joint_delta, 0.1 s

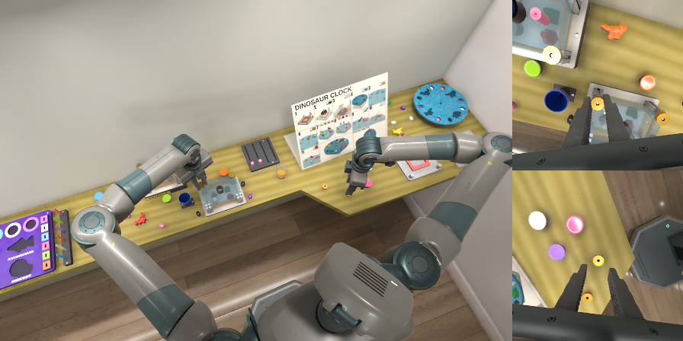R joints 97 72 -104 137 -94 83 10, 409 -350 929, 0 0 -100, -81 58 0, 38. L joints 97 31 -104 94 -85 79 -98, 641 152 935, 0 0 -100, 33 -94 0, 21. Torso joints 705. Base. Camera 61 143 2041, 44 -16 -88, -40 -92 -3

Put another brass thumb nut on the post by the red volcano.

R500500500500499500500500 L492498512495496513105479 B500500500
